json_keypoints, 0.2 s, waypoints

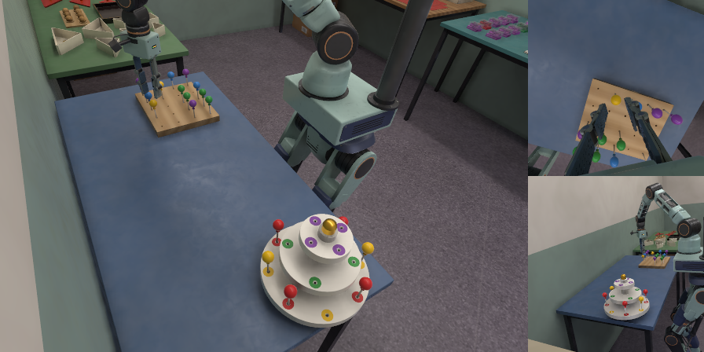R 453 -353 136, 0 0 -100, 56 -83 0, 40. Base. Camera 648 637 701, -40 -59 -70, -86 51 7
{"arm": {"points": [453.1, -353.0, 255.9, 435.7, -328.0, 136.0, 469.4, -377.8, 135.7]}, "base": [0.0, 0.0, 0.000]}

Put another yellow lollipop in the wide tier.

{"arm": {"points": [453.9, -353.2, 224.7, 437.0, -327.8, 104.8, 470.5, -377.8, 104.6]}, "base": [-0.4, -0.1, 0.000]}
